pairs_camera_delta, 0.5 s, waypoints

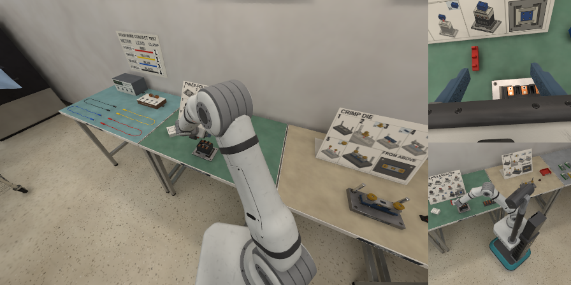R -73 -57 850, 28 5 96, 90 32 -28, 92. Base. Head 9 46. Camera 687, 0 -69 -72

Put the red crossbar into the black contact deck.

position x=-29 y=-33 z=+99 rotation rx=-1.2 ry=-0.9 rz=-1.8 grip=-60 | base forward=+0 left=+0 turn_left=+0.0
